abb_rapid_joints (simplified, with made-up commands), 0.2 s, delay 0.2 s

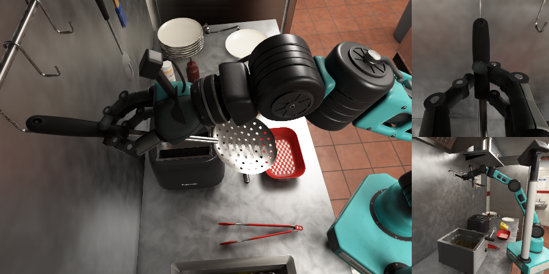R joints -46 23 47 0 37 88, 485 485 1488, 66 69 -30, 73 -68 4, 14, tips 0 -13 122, 19 -1 118, 0 16 124, -19 -1 119. Camera 240 542 1792, 40 -35 -85, -74 -67 -7
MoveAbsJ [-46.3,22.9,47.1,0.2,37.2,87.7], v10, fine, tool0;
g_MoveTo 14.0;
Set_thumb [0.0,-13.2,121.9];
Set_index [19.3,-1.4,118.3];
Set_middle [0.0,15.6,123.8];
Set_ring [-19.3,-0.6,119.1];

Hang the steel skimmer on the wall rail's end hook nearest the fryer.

MoveAbsJ [-46.2,18.0,69.4,0.1,7.4,87.5], v500, fine, tool0;
g_MoveTo 0.1;
Set_thumb [0.0,3.8,114.6];
Set_index [19.3,-1.6,118.3];
Set_middle [0.0,-10.4,111.8];
Set_ring [-19.3,-2.6,118.2];
